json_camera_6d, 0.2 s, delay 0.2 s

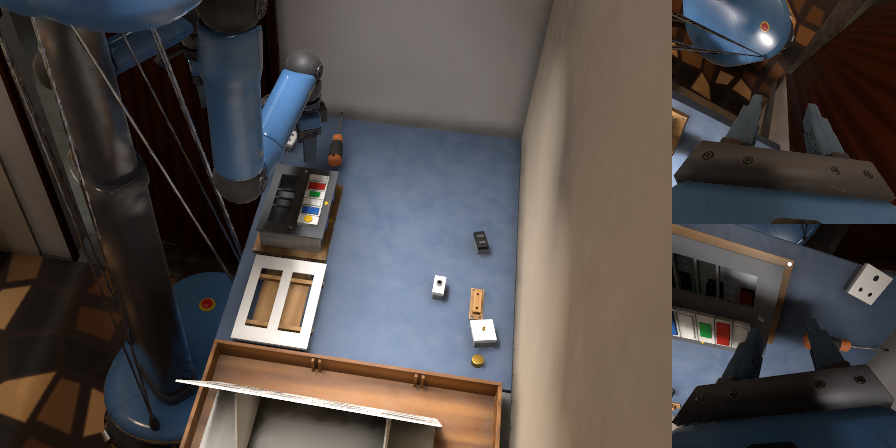R -68 -176 1854, 0 66 75, -26 -72 64, 56. L -317 -313 1958, 0 66 75, -27 -72 64, 53. Base. Camera 2214, 0 -66 -75
{"right": {"position": [-0.068, -0.176, 1.854], "rotation": [-0.965, 0.194, -0.176, -0.262, -0.722, 0.641], "gripper": 0.056}, "left": {"position": [-0.317, -0.313, 1.958], "rotation": [-0.963, 0.198, -0.180, -0.268, -0.724, 0.636], "gripper": 0.053}, "base": [0.000, 0.000, 0.000]}

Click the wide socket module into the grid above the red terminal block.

{"right": {"position": [-0.076, -0.191, 1.867], "rotation": [-0.628, 0.585, -0.513, -0.778, -0.473, 0.414], "gripper": 0.056}, "left": {"position": [-0.317, -0.313, 1.959], "rotation": [-0.963, 0.199, -0.180, -0.268, -0.724, 0.636], "gripper": 0.053}, "base": [0.000, 0.000, 0.000]}
